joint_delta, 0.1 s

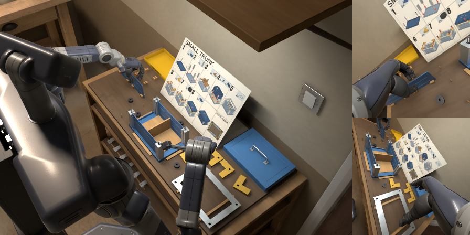R joints 58 49 -67 120 57 -89 2, 422 -147 217, 0 0 -100, 77 64 0, 96, tips 15 -12 123, 21 106 124, 4 106 125, -13 107 122, -28 104 102. L joints 81 78 -105 85 71 -35 12, 518 432 108, 5 0 -100, -100 1 -5, 18, tips 15 -31 125, 24 -63 125, 7 -63 125, -10 -40 66, -21 -39 59. Torso joints 654. Base. Camera -33 -646 1222, 38 53 -76, 81 -59 0

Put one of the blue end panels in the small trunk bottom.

R501499499500499501499500t500500500r500500500 L497494494494494508501500t500500500i500500500m500500500r500500500l500500500 T501 B500500500
